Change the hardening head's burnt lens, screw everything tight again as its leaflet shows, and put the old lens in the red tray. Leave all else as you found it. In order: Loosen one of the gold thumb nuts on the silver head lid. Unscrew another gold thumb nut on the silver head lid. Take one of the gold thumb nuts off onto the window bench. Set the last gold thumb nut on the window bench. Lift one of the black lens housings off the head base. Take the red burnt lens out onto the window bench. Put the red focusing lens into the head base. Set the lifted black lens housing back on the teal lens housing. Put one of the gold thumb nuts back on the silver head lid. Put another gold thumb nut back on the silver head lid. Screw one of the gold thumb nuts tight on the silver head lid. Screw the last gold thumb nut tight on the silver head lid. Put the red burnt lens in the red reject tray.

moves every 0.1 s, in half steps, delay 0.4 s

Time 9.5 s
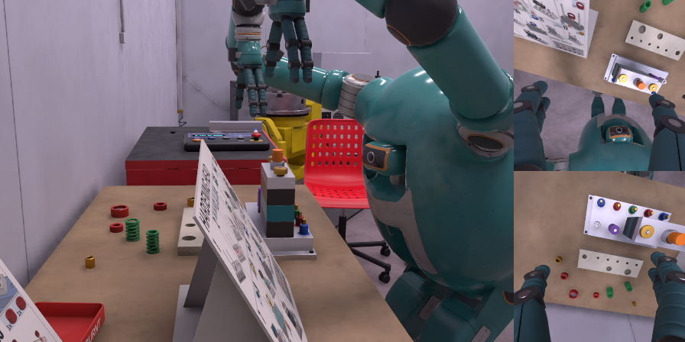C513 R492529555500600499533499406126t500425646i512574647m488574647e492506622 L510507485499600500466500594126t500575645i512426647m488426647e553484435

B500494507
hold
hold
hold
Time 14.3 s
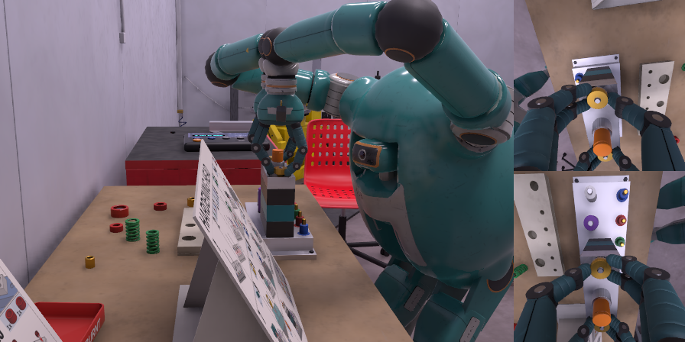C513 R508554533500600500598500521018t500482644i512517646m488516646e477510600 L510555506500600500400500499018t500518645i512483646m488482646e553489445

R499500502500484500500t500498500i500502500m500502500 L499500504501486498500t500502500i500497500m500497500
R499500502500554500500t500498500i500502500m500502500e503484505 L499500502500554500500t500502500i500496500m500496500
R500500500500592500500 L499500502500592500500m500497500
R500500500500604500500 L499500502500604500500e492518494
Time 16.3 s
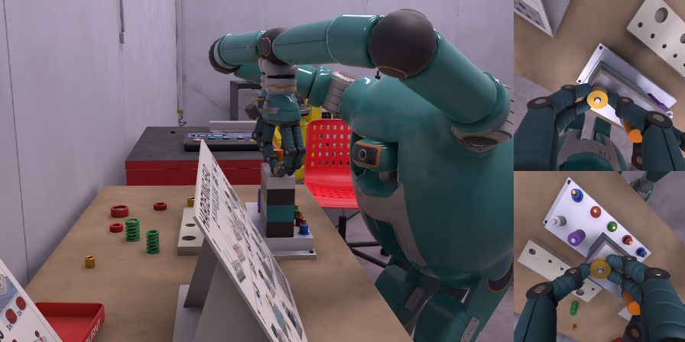C513 R508554533500600500576500435019t500481645i512517646m488517646e479502602 L510555506501600500439501579018t500518645i512482646m488483646e550495444

R500500500500392500500m500494498 L502500501498392499500i500507498
R500500500500392500500t500508497 L502500501498392499500t500492497m500507498
R500500500500394500500t500506498i500495499m500496499 L502500501500394500500t500494498i500505499m500505499
R500498500500400500500t500502500i500498500m500498500e497514495 L502500501500400500500t500498500i500502500m500501500
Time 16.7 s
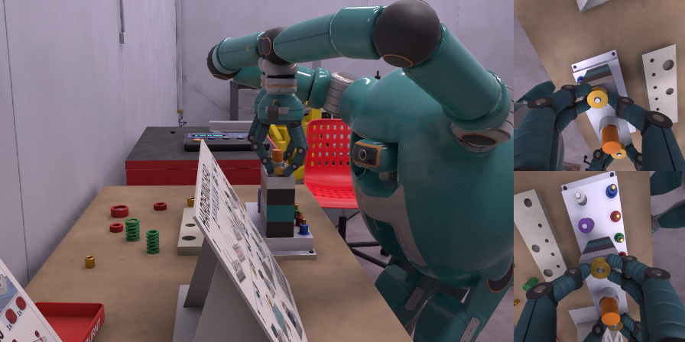C513 R508554533500600500600500500019t500481645i512517646m488517646e478505601 L510555506500600500402500520019t500518645i512482646m488482646e552491445

R499500502500420500500t500499500i500501500m500501500 L502500501500420500500t500501500i500499500m500499500e507480511
R499500502500486500500t500498500i500502500m500502500 L500500503500486500500t500501500i500497500m500497500
R499500502500554500500t500497500i500503500m500503500 L500502503500554500500t500501500m500497500
R500500500500590500500 L500502500500590500500t500500499
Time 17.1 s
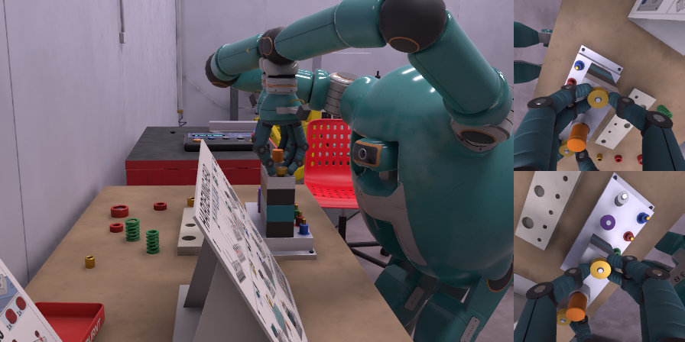C513 R508554533500600500569500572020t500481645i512518647m488517646e477510599 L510555506500600500418500443020t500519645i512482646m488483646e554485446

R500500500500602500500 L500500500500602500500e493518492
R500500500500606500500 L500500500500606500500
R502500501500606500500i500501500m500501500e507474508 L499500502500608500500
R500500500500608500500 L500500500500608500500t500501500
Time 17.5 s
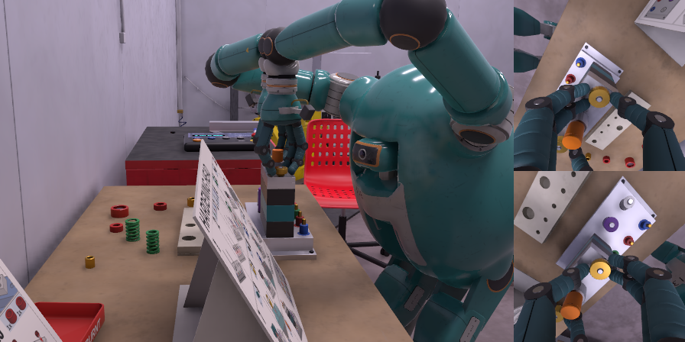C513 R508554533500600500573500568025t500478646i512520647m488520647e477510599 L510555506500600500415500447024t500522646i512480646m488480646e554485447

R499500502502606501500t500504500i500496500m500497500 L500500500500606500500t500497500i500503500m500503500
R502500501500600500500t500506498i500495498m500495499 L500500500502600501500t500496499i500504499m500504499e492520497
R500498500500580500500t500503500i500497500m500497500 L500500500502578501500t500498500i500503500m500503500
R500500500500514500500t500506498i500495499m500496499e502492501 L500500500500512500500t500496499i500504499m500504499
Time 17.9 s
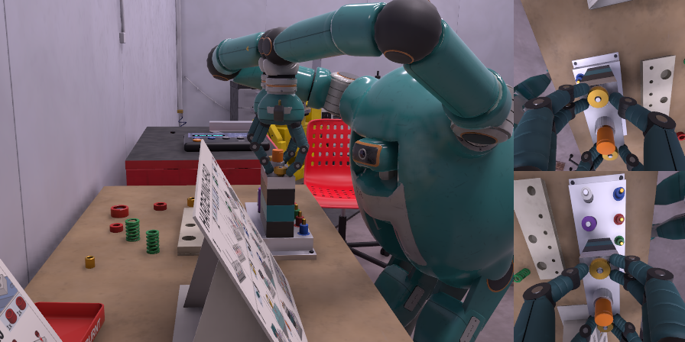C513 R508554533500600500600500494027t500477646i512521647m488521647e478506601 L510555506500600500403500525025t500521645i512479646m488479646e552489445

R500500500500446500500t500512496i500491497m500491497 L500500500498446499500t500487496i500511497m500510497
R500500500500408500500t500515494i500489496m500489496 L500500500500410500500t500479491i500516494m500516494
R500500500498396499500t500512495i500491496m500492497 L500500500500398500500t500485494i500511496m500512496e511474506
R500500500500392500500t500511496i500491497e495520493 L500500500500392500500t500490496i500508497m500508497
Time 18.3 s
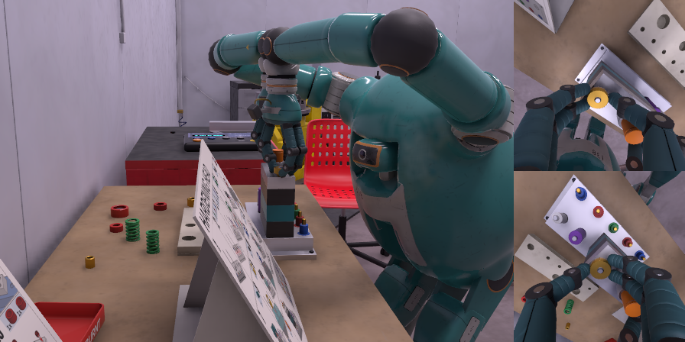C513 R508554533500600500577500437022t500480645i512518647m488519647e479502602 L510555506500600500436500577022t500520645i512481646m488481646e551494444

R500498500500392500500 L502498501500392500500t500492497i500507498m500507498
R500498500500394500500t500510497i500492498 L502500501500392500500t500491496
R500500500500394500500t500508497i500494498m500494498e496518492 L502500501498394499500t500492497i500506498m500506498
R500500500500400500500t500503499i500498499m500498499 L500500503498400499500t500497499i500502499m500502499
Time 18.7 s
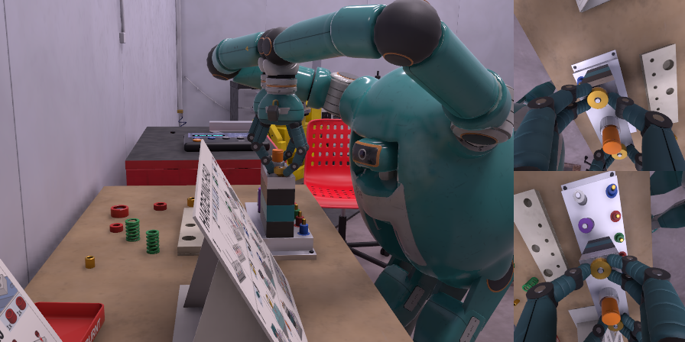C513 R508554533500600500600500500019t500482645i512517646m488517646e478505601 L510555506500600500402500520018t500518645i512482646m488483646e552490445

R500500500500414500500t500499500i500501500m500501500 L500500503500414500500t500501500i500499500m500499500
R500500500500448500500t500498500i500502500m500502500 L500500503500448500500t500501500i500497500m500497500
R499500502500482500500t500498500i500502500m500502500 L500500500t500501500
hold
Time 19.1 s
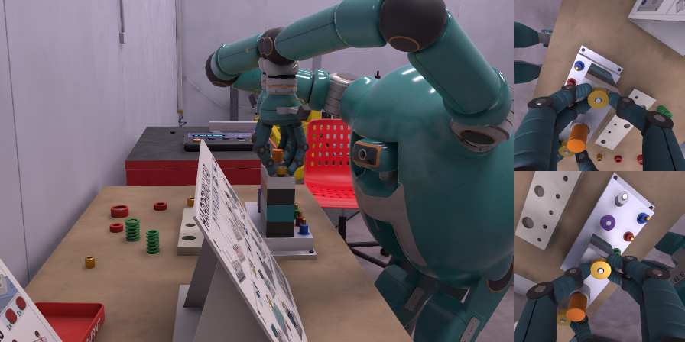C513 R508554533500600500569500572019t500481645i512518646m488517646e477510600 L510555506500600500418500443019t500519645i512482646m488483646e554485446

Rt500499500m500501500
R502500501500506500500 L500500500500506500500
R502500501500538500500e502486504 L500500500502536501500e500502497
R500500500500572500500i500501500 L500500500502572501500
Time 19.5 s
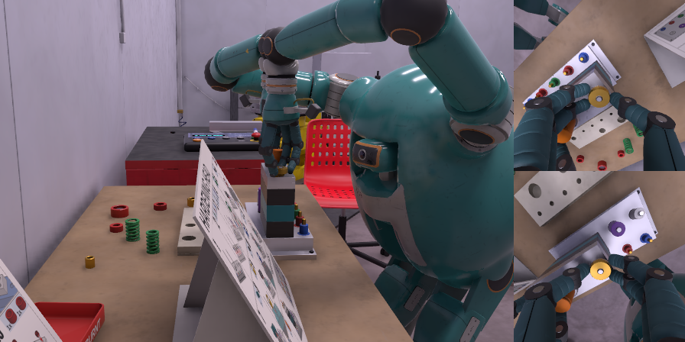C513 R508554533500600500543500590024t500479645i512520646m488520646e476513599 L510555506500600500440500420024t500521645i512480646m488481646e554483448

R500500500500592500500 L500500500500594500500
R500500500500604500500 L500500500500604500500t500499499
R500500500500608500500e507474508 L499500502500606500500e492520494
R500500500500608500500t500499500m500501500 L500500500500606500500
